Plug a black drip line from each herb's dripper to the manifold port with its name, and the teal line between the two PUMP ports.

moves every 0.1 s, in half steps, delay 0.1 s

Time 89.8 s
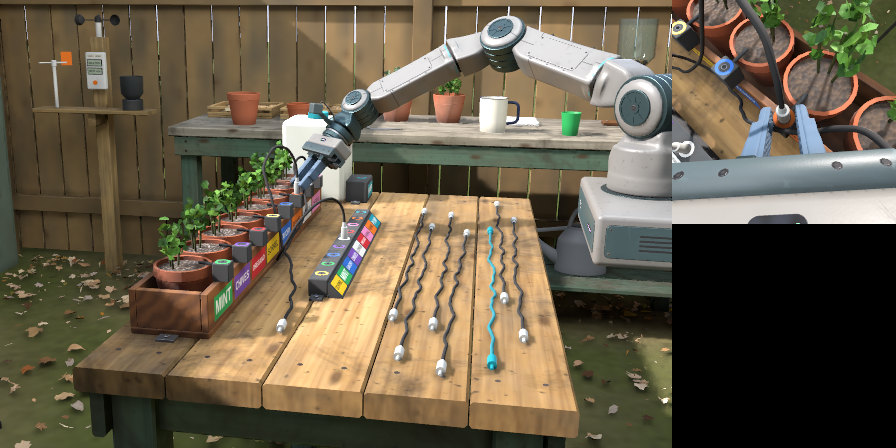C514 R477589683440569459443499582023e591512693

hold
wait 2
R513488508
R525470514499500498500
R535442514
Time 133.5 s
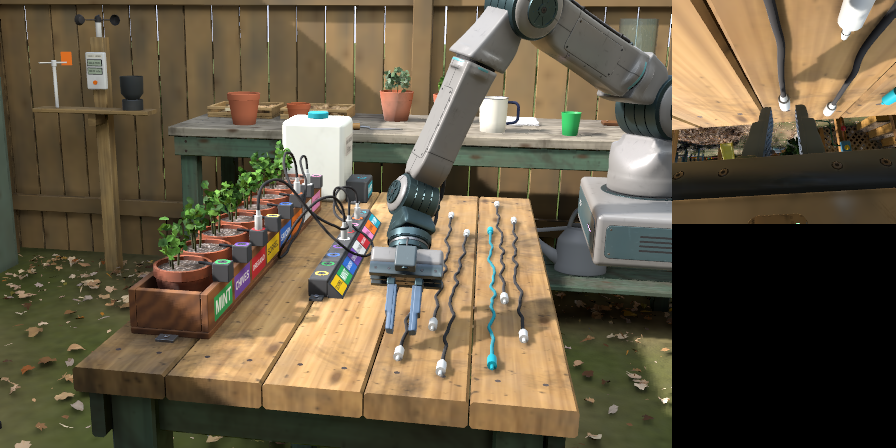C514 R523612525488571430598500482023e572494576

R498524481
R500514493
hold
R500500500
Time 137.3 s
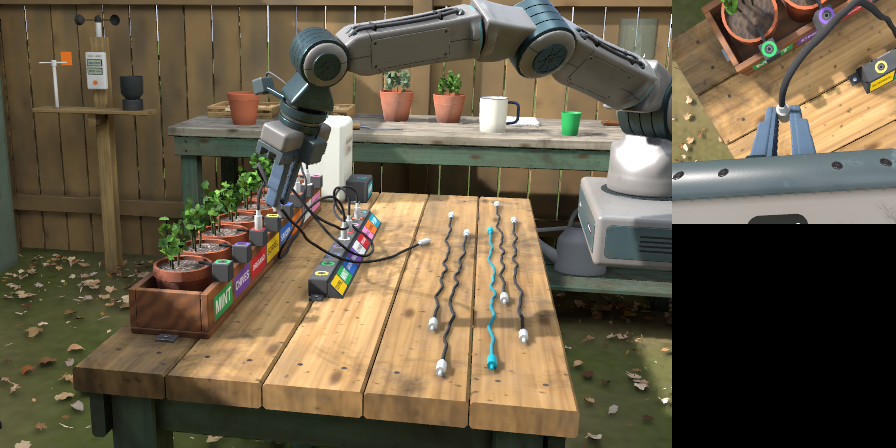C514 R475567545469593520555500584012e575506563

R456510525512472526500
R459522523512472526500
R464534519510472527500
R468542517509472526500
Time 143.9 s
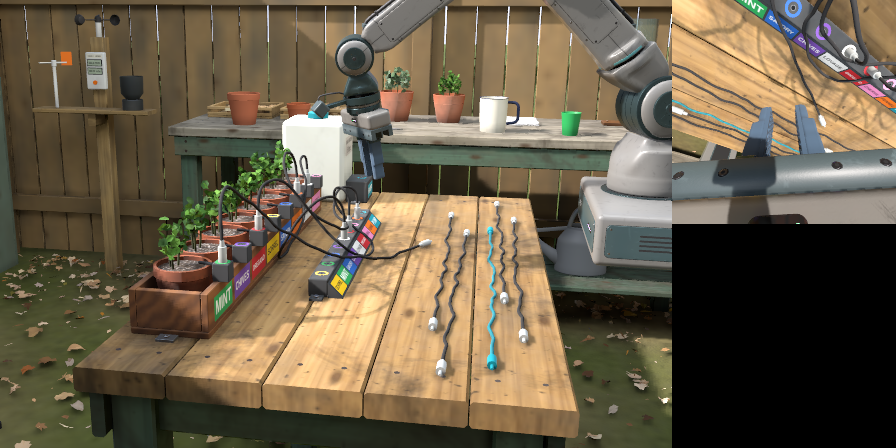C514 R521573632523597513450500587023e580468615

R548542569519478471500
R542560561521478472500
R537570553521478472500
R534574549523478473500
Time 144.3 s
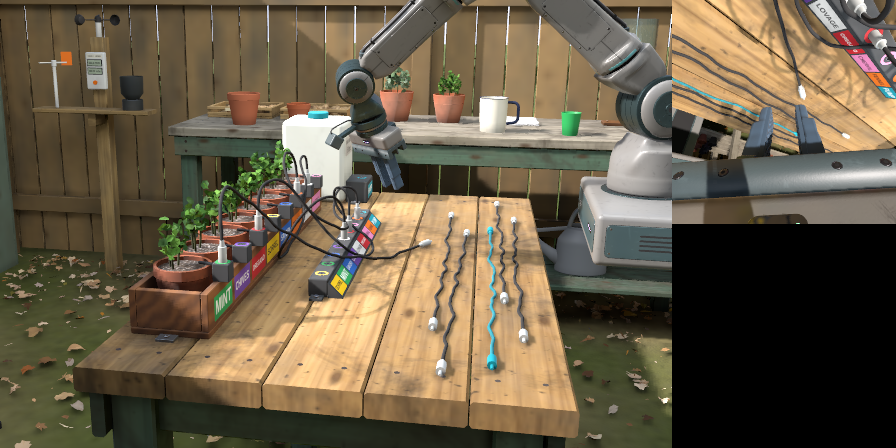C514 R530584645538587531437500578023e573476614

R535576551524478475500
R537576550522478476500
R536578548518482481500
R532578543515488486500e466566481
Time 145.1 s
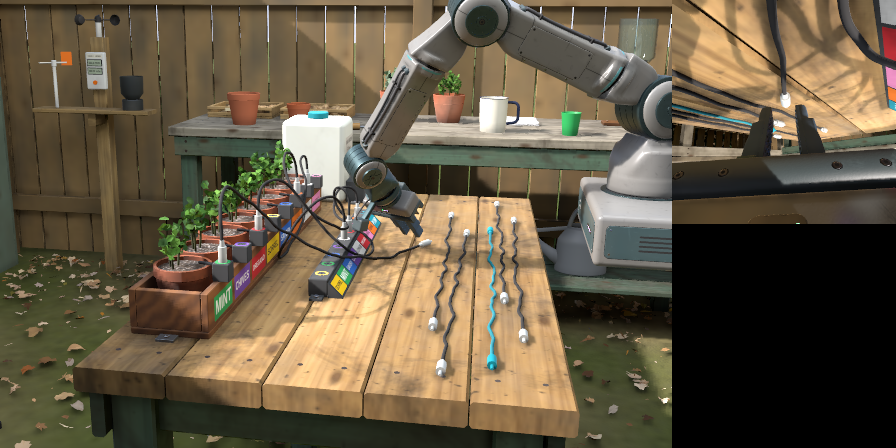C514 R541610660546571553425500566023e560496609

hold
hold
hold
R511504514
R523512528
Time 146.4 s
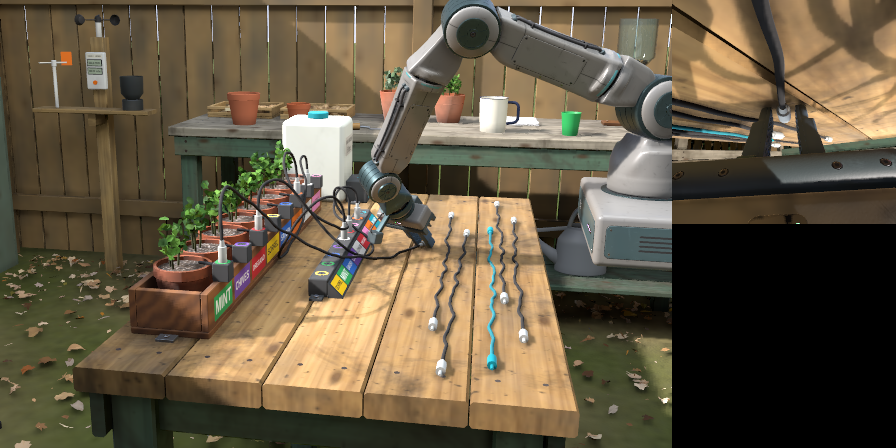C514 R548618669547570554425500566023e558501612

hold
hold
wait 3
R498480497
R495458494498502501500
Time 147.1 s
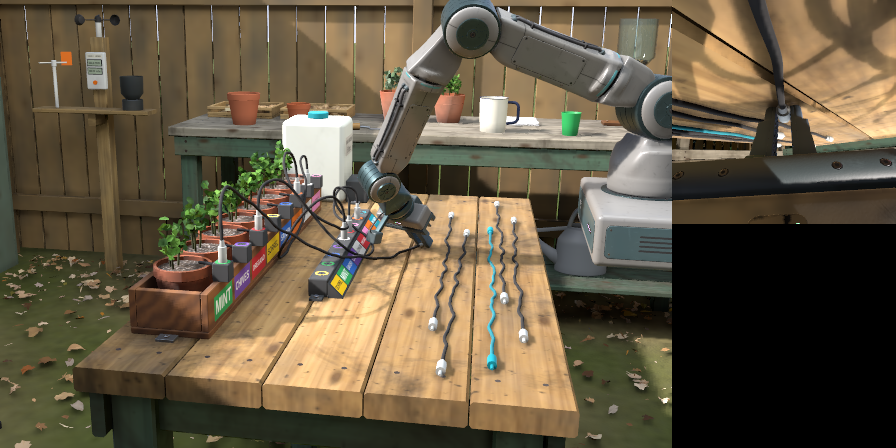C514 R548618669547570553425500566012e557501613

R485434484495510506500
R477422475490520510500
R466422468486528515500
R464432462483530518500
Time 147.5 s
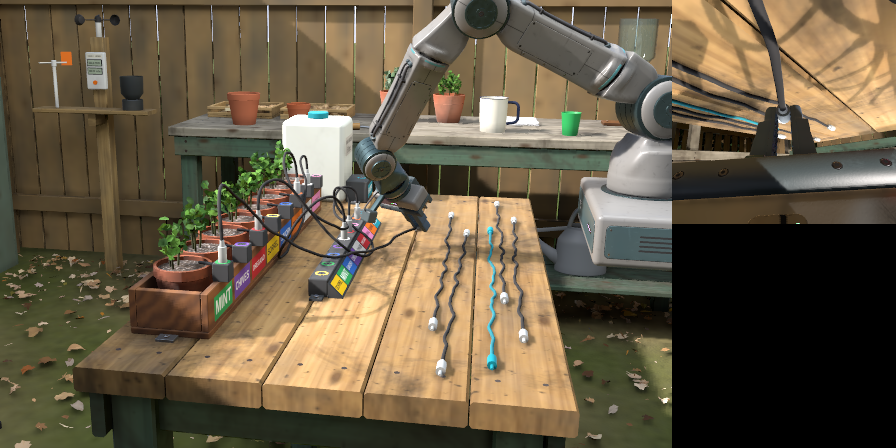C514 R545606666548574548430499571012e562491614

R459450455483530520500
R455466449482528523500
R452482446485528526500
R453490443486526528500
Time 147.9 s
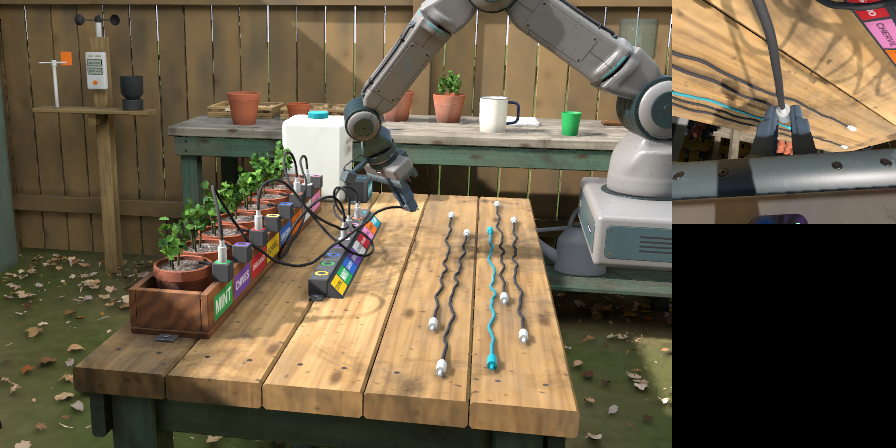C514 R536594655543587526448500586012e569480620

R453494443485526531500
R455494443485524531500
R458494447487522532500
R458494447488520534500
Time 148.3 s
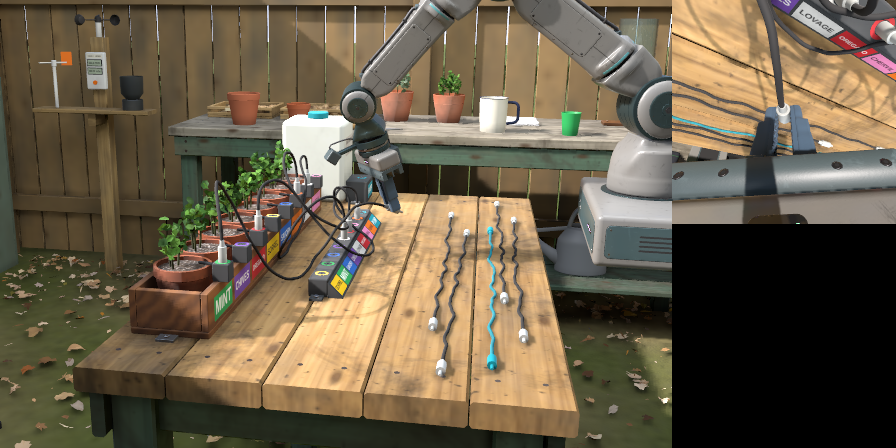C514 R526593643527596511465500594012e573476621

R461494447489518536500
R462494449490518537500
R463494450490516537500
R466494451492514536500
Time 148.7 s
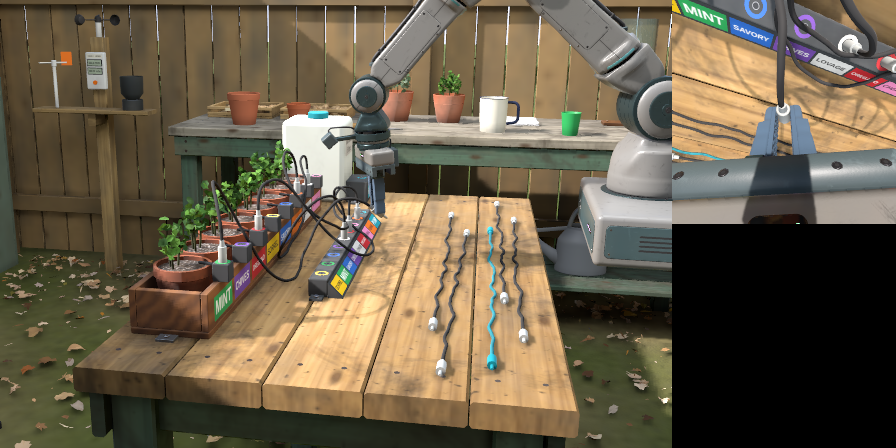C514 R519592634506600502476499597012e577471621

R467496452493514538500
R469496451494514539500
R469496451494512539500
R470496453497512540500
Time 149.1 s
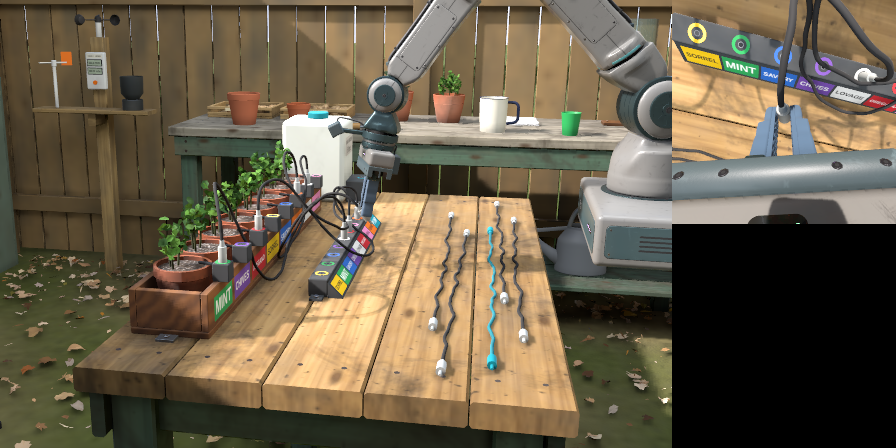C514 R512591624480598498487500599012e581467619

R469498455497512540500
R471500454497510540500
R472508459498508541500
R471518464500508540500
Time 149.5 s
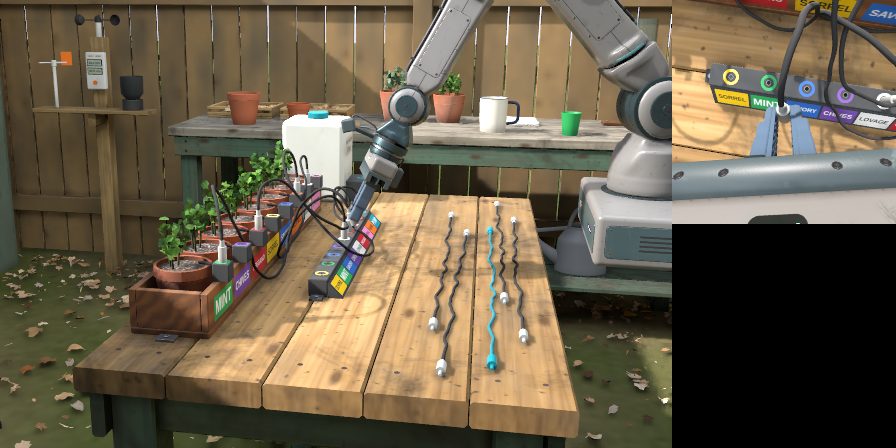C514 R506590614453588498495500600012e582466618

R467534475500508537500e455544516
R462548486499506533500e443560520
R464548499498504521500
R471536501
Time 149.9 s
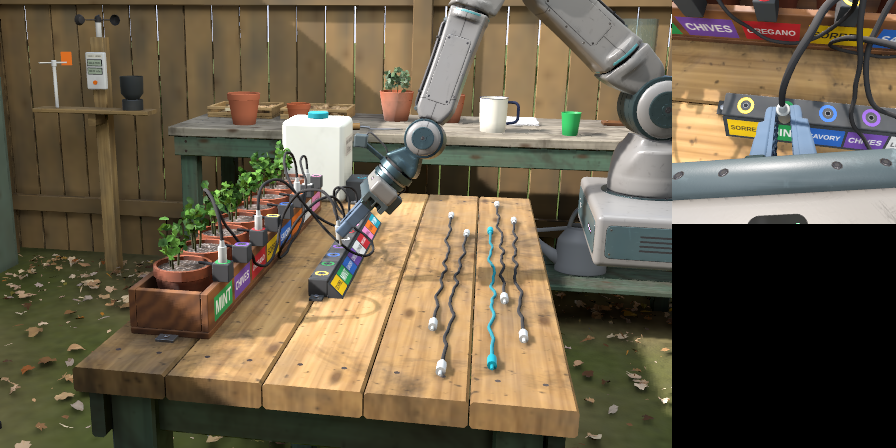C514 R499598609431572501501500600012e572477620

R484518502
hold
hold
hold
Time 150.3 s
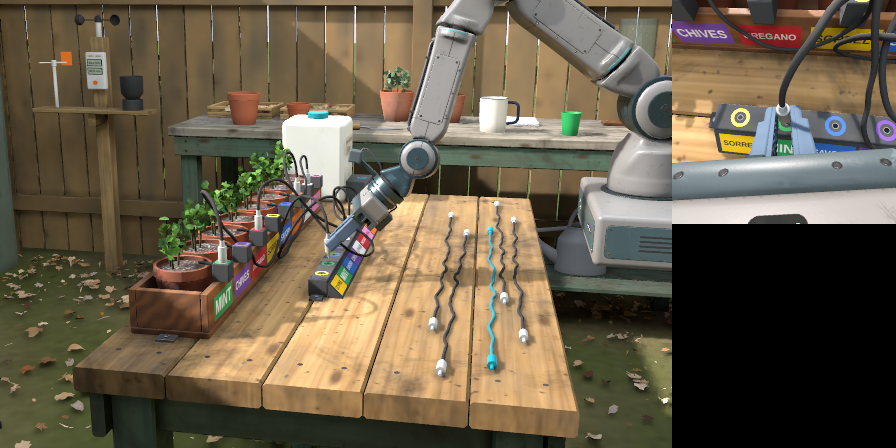C514 R496602609429571501502500600012e569480621

R498508501502500506500
R497514502502500513500
R498518501
R500516500
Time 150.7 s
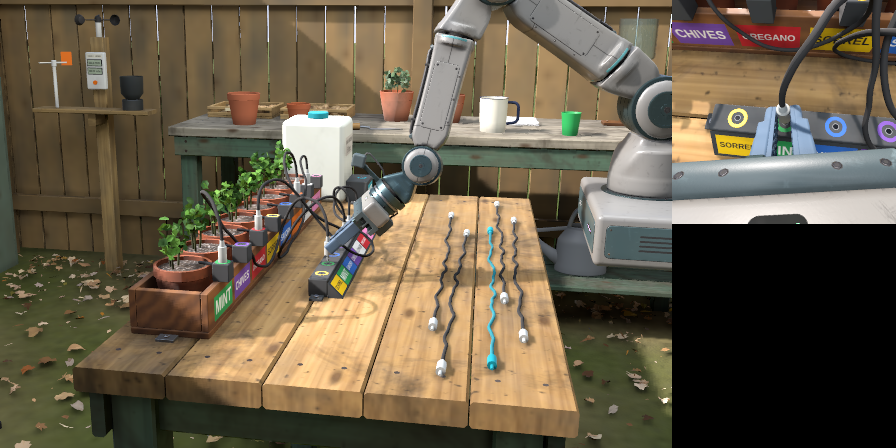C514 R495604609426567502502499600012e568482621

R502518499
R502522499500500497500
R503528500
R503532500
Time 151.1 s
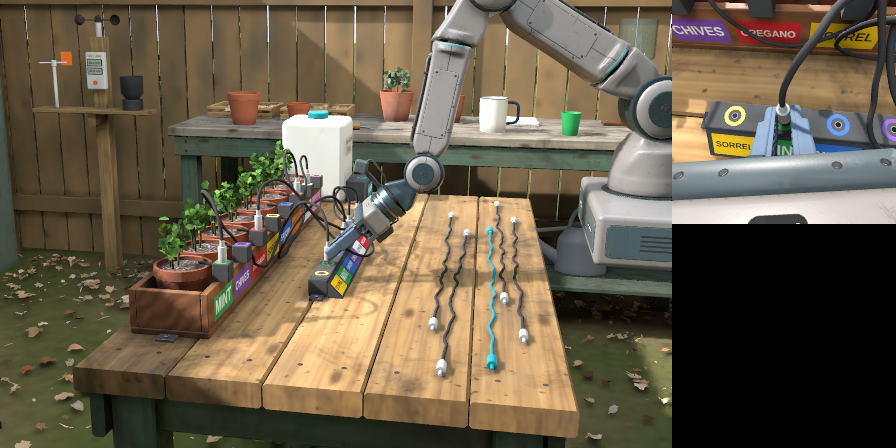C514 R495606609425566502502499600012e566485621

R503538500500500493500
R503544500
R503544500499500488500
R504532502
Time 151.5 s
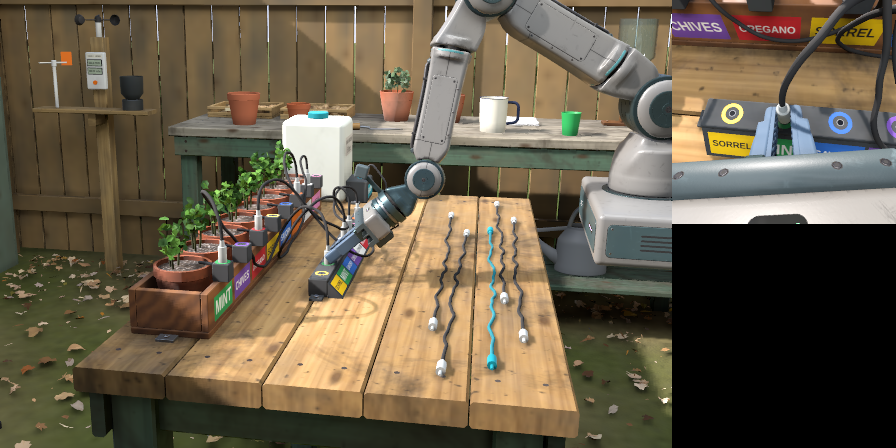C514 R495608609424565502502499600012e564487621

R503524500500498490500
R503514500500500493500
R503504500501500494500
R501496502500500497500
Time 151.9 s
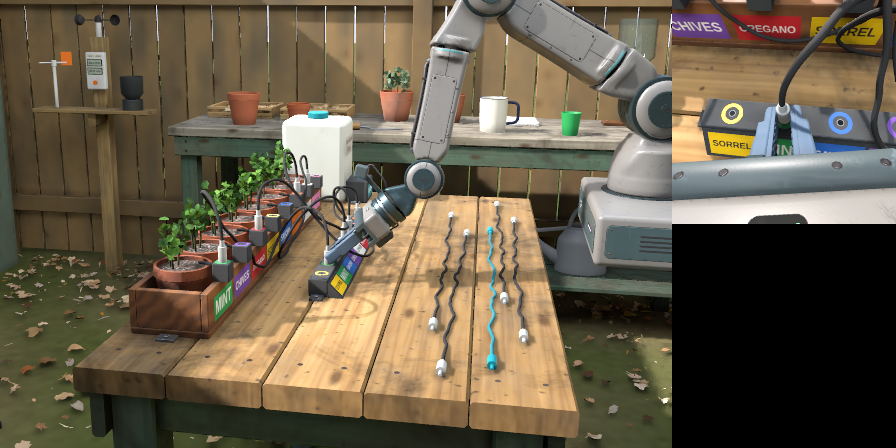C514 R495608609425566501502500600012e565487622

hold
hold
hold
R500498500502500499511
R500500500
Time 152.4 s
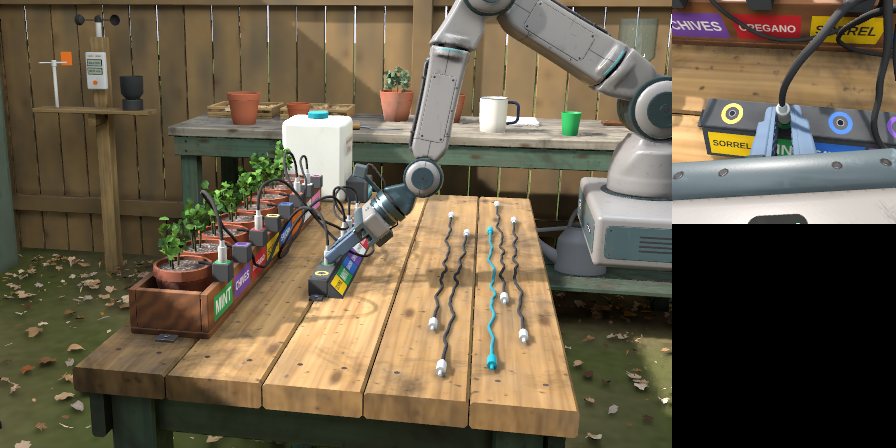C514 R495608609425566501501500600012e565486622

hold
hold
hold
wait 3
R517488500
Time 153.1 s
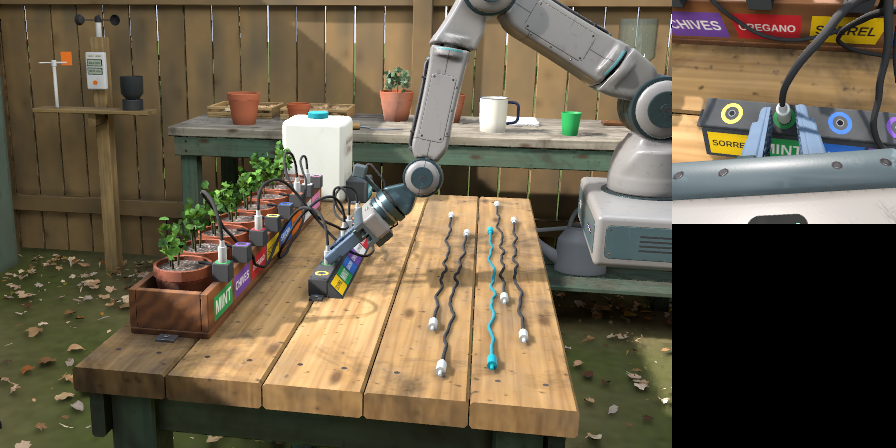C514 R495608609425567502501499600023e565486621

R533470498
R550446490
R555432484499502496500
R547436480500506483500
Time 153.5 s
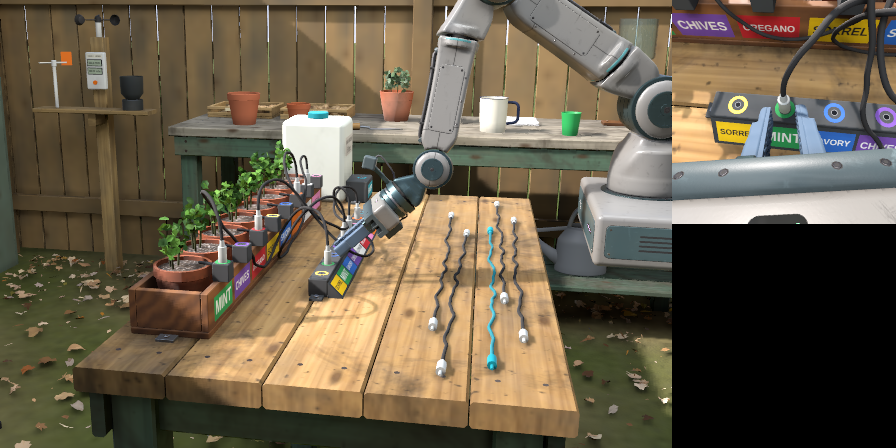C514 R501602608425567502501499600023e569480621

R535446479500512470500
R525458479498516464500
R520466480495516464500
R514474482495514469500
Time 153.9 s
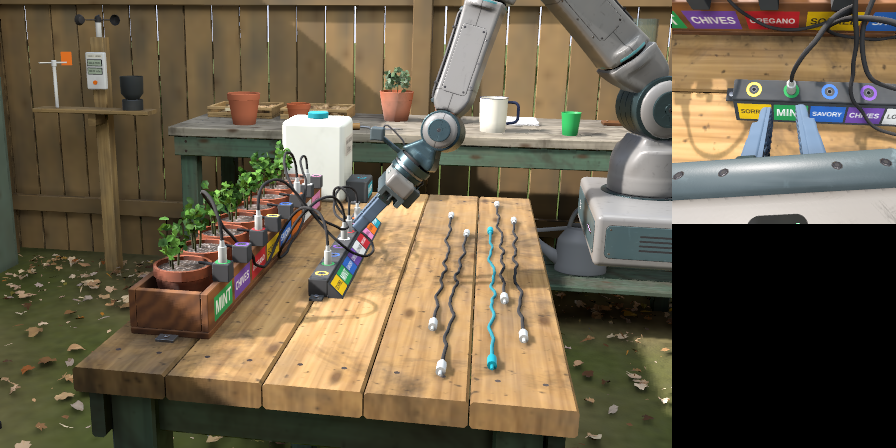C514 R509591605438578506508499600023e583466611

R508478484497512475500
R506478485497510480500
R508474484496512481500
R514472485495516474500
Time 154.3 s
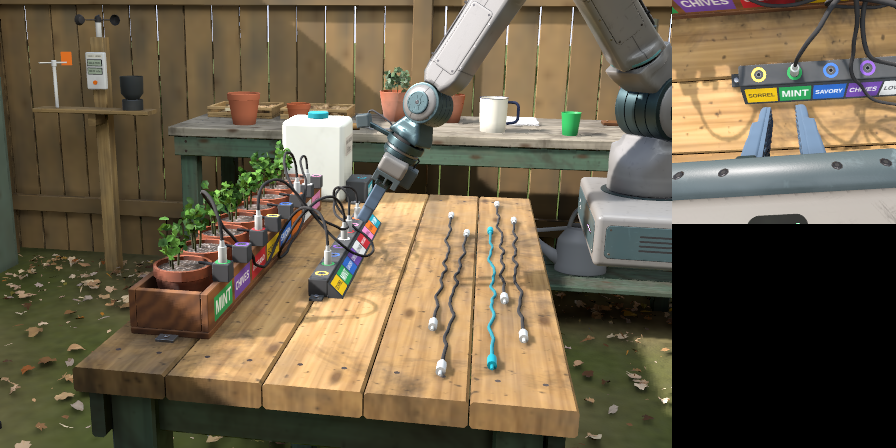C514 R512585600457590508518500598023e594466582

R521474482493520468500
R527476475493522468500
R528482474492524469500
R529488471489524468500
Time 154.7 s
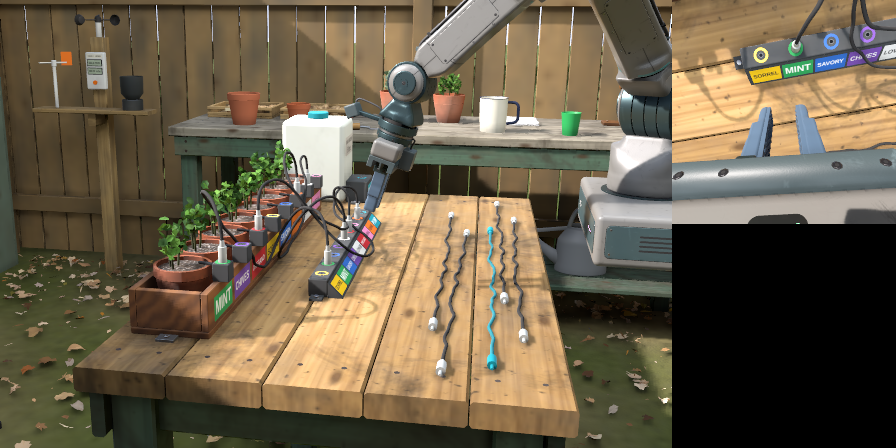C514 R516581596475597508529500596023e597470571

R528496467487524470500
R528498467486526471500
R529500469484526472500
R528500467484526475500
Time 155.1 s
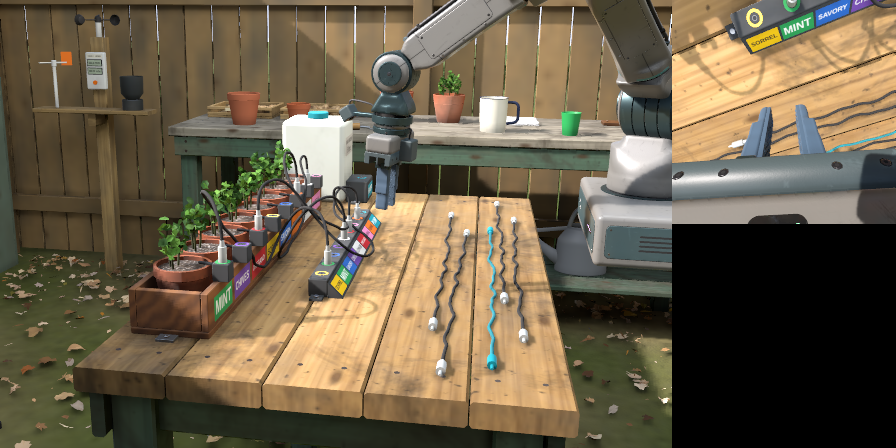C514 R522579589500600501548499588023e594475569

R528504467484528475500
R527506465483528478500
R526512468482530479500
R525516469481530482500
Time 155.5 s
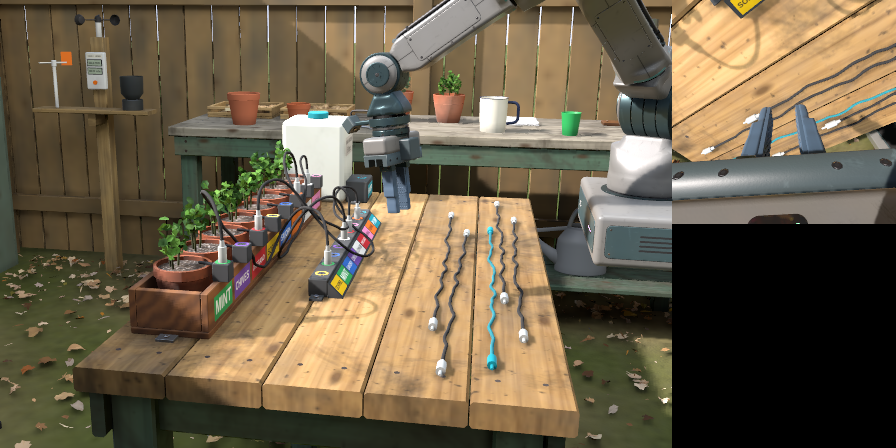C514 R527579583514598489562499578023e591476570

R523522473481532482500
R519526476481532484500
R518530477480532487500e479514508
R516532478480534487500
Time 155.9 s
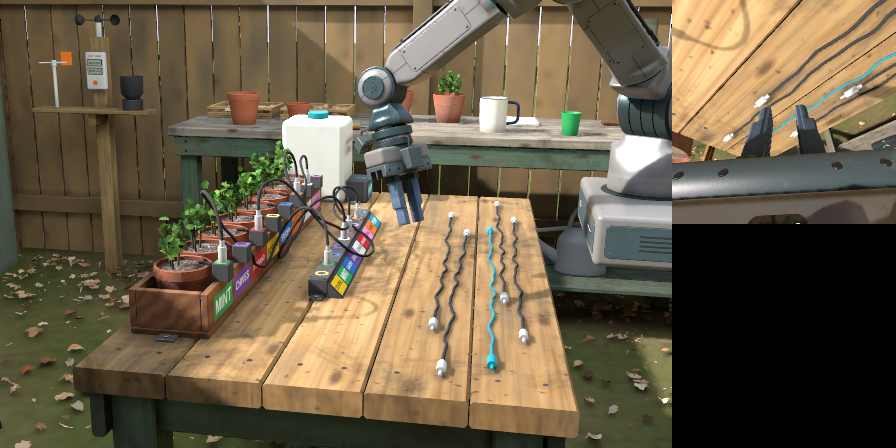C514 R532584577523593470580500560023e586479573

R516532478482534489500
R516530481481534492500
R516530481481534494500
R516530481481536494500
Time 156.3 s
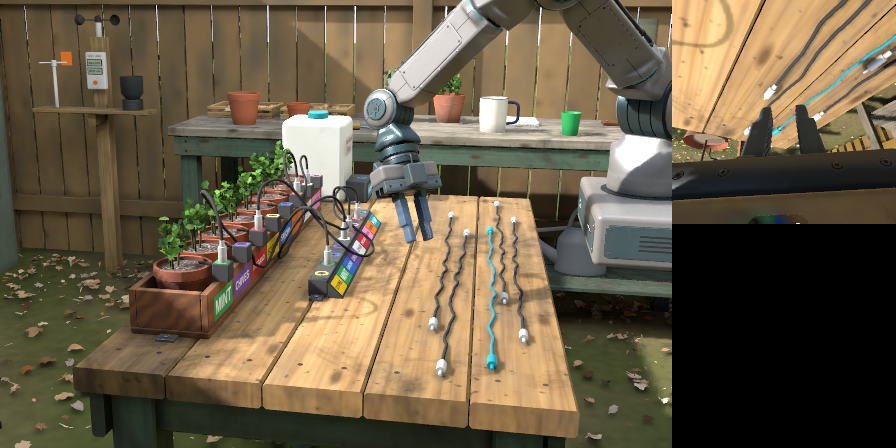C514 R536591572520586453592500539023e582480576

R513530480482536496500e489508508
R514530482483536498500e489510506
R514530482483538498500e489508506
R511530482484538499500
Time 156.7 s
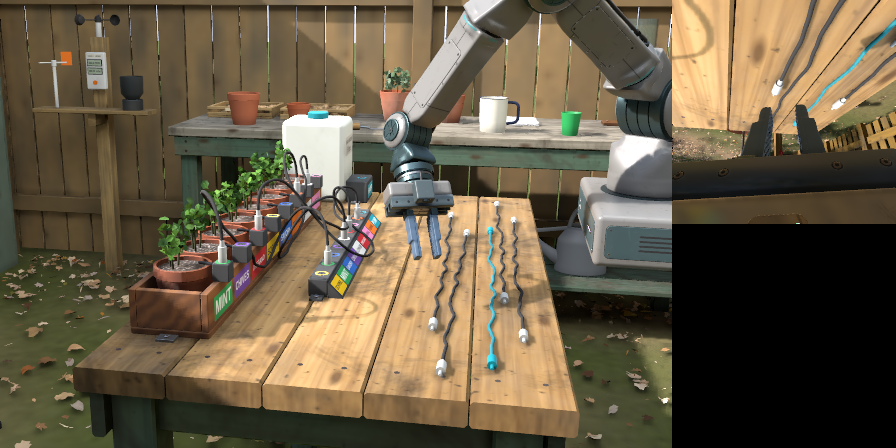C514 R539597568509579439599500514023e580482577

R508534481486536501500
R508540477488534501500
R505544476490530500500
R502542479
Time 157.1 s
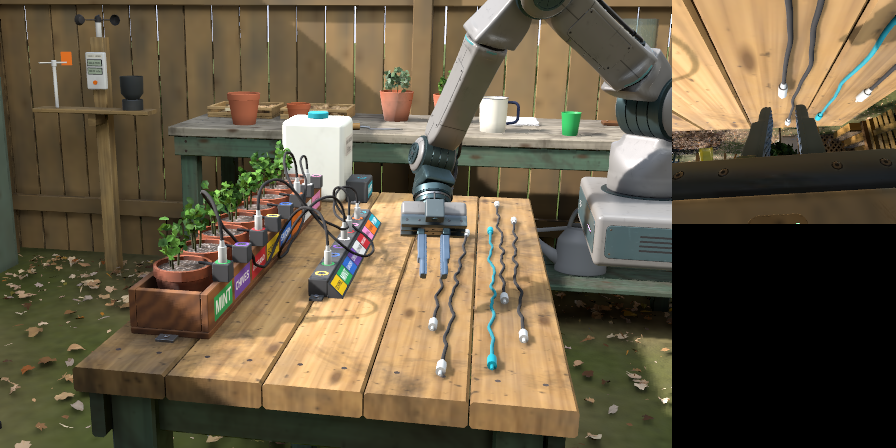C514 R540604564494573432600500491023e577484578

R501532484498506501500
R501518492
hold
R500500500
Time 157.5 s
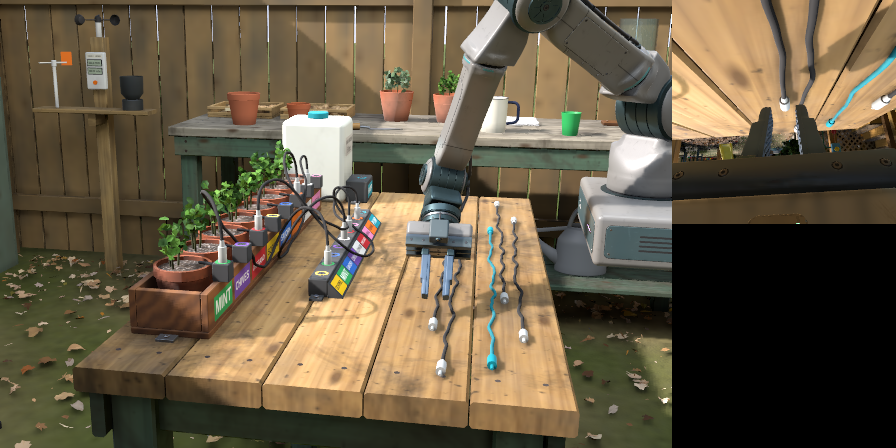C514 R541610561488571431599500483023e575489576

hold
R498500494
R495504476499502498500e505508484
R493512460
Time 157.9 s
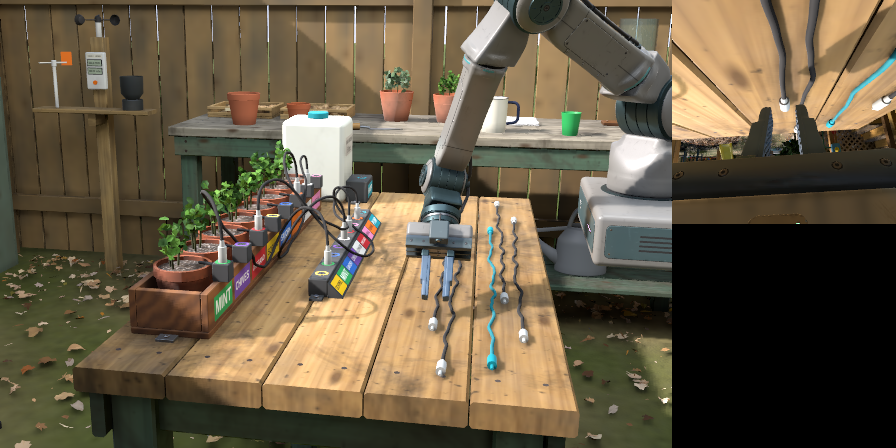C514 R540610560488571431599500483023e575489576

R491520452
R491526454498502501500
R495528469
R498522484
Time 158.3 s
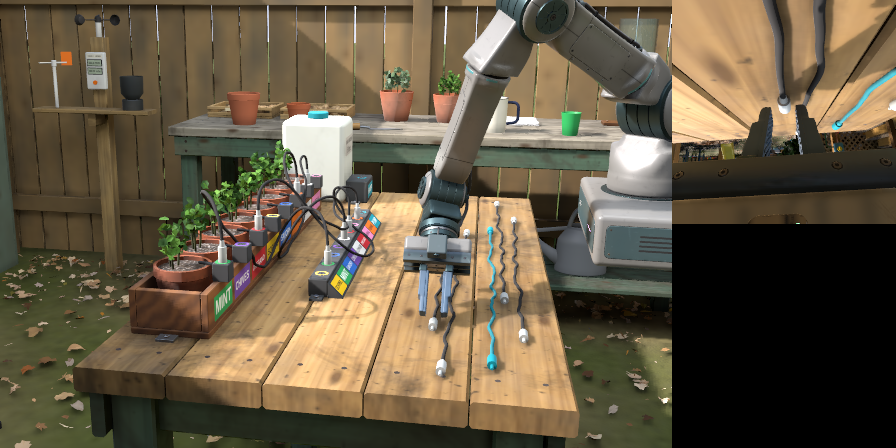C514 R539615551488571430598500482023e576493571

R499510496
hold
R500500500
R500500500500500500477
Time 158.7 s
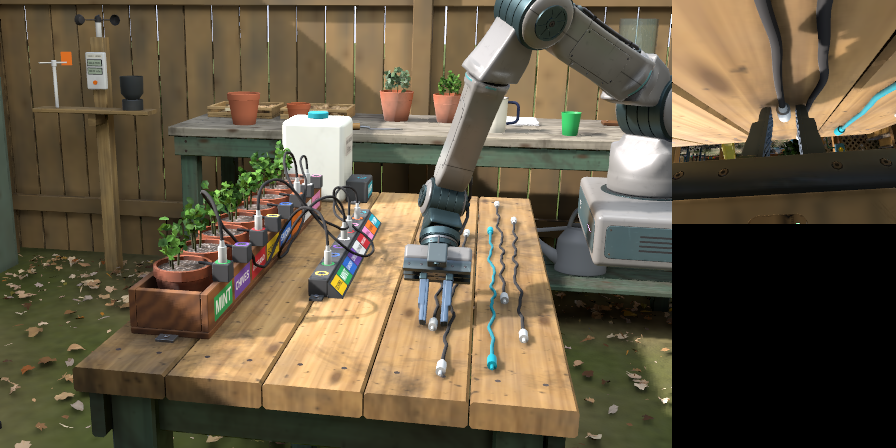C514 R538617550487571430598500482023e575496570

hold
hold
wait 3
R498480504
R493456508502500499500e519464506
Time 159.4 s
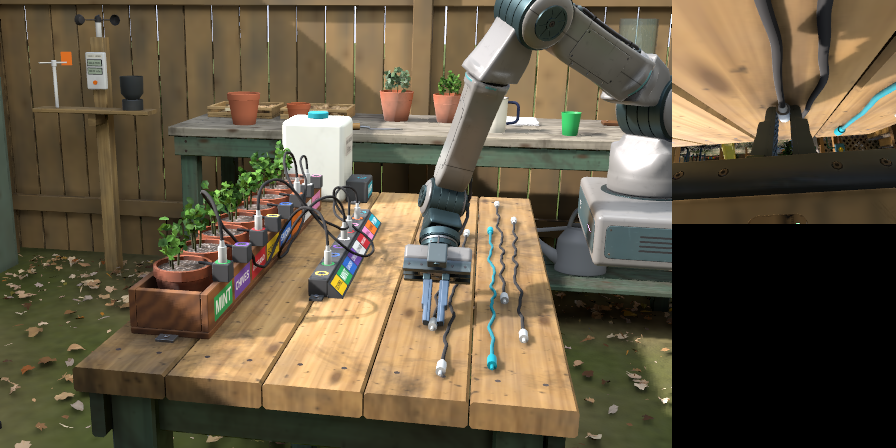C514 R538617550487571430598500482012e575496570

R484430519510498497500e534440509
R477418529520496497500e547426513
R473414537529494496500e554426509
R470418540535492494500e556438501
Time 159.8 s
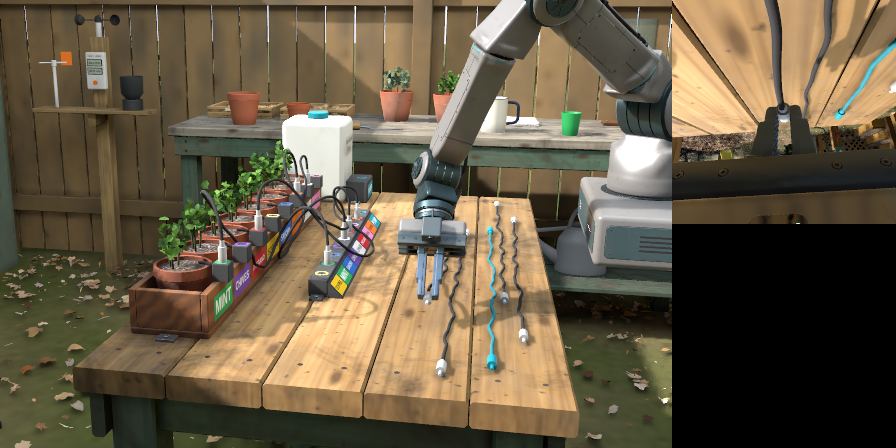C514 R535603554490577437599500484012e584481573

R469422538538490494500e554452492
R467422537539488496500e549466486
R469422538540488497500e545478479
R469420538540488497500e537488475
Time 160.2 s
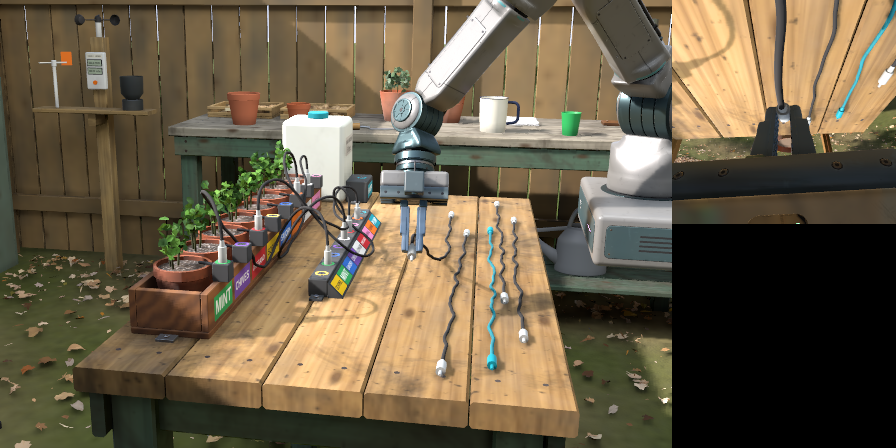C514 R529588561496590456599500490012e592474572

R469420538540486497500e529498476
R467420539539486499500e522504476
R465420541539486499500
R465422543537484500500
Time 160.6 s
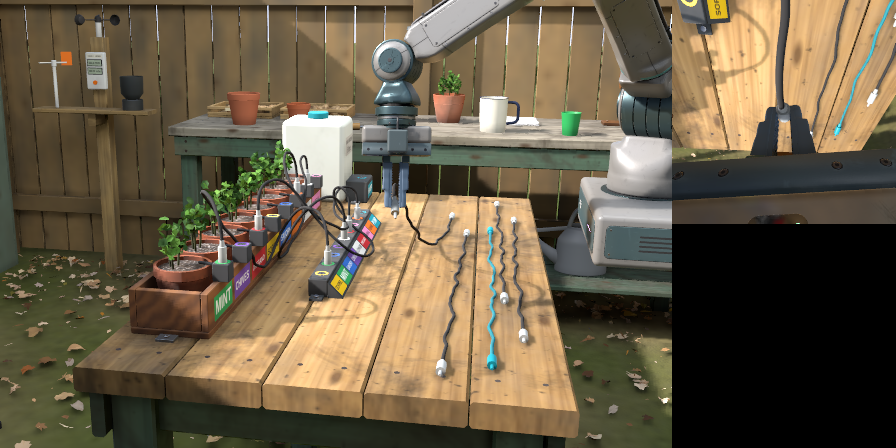C514 R523572569500598482600500499012e599472567

R457436552538482501500
R449452563537482503500
R444472572535480504500
R440488577535480507500
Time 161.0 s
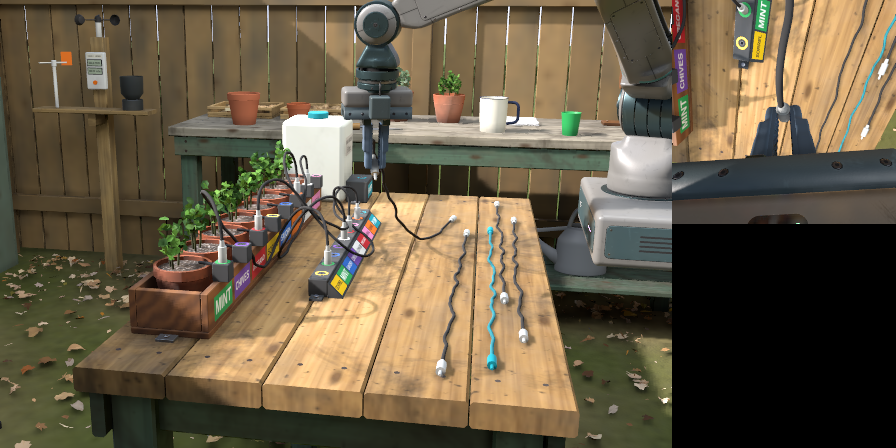C514 R512557581499599512599500513012e596477564

R440496580535478507500
R438498581533476508500
R436498582532476509500e469536495
R436498585530474510500
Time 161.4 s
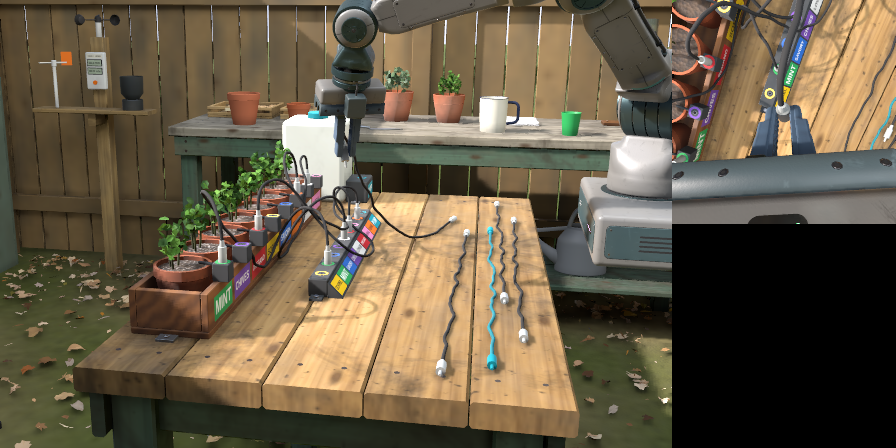C514 R501556595492595531596500527012e590482564

R438500584528472511500
R436504585527472513500
R441526581525470514500
R445550573524468515500
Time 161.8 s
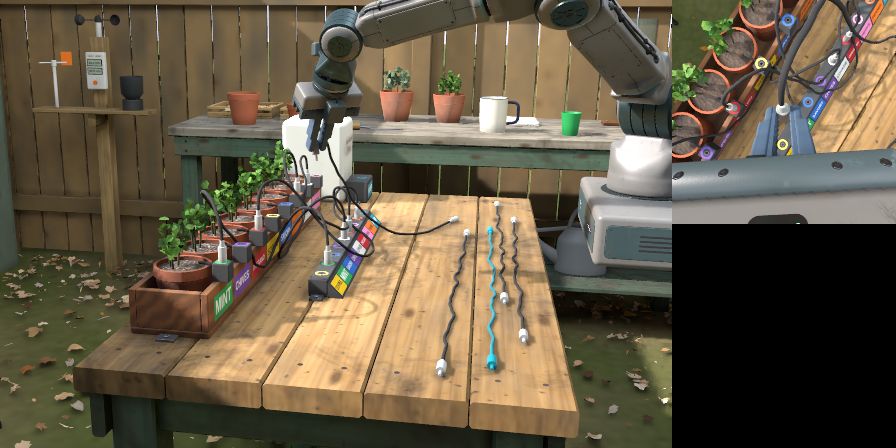C514 R488557613477585547590499544012e584488565

R452574563521468515500
R456584555518468514500
R455588543514474512500
R451584531509482508500
